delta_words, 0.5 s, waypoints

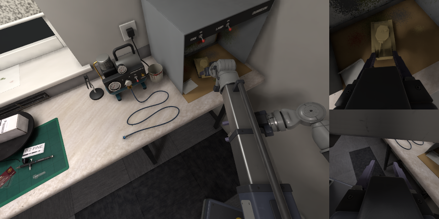R 194 550 224, -84 54 3, 4 0 100, 54. L 177 603 582, -7 76 65, 99 0 10, 51. Camera 646, -7 85 52, 100 8 0

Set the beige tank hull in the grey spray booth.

R down 1 tipaway 0 L up 3 near 2 tipaway 1 open 13
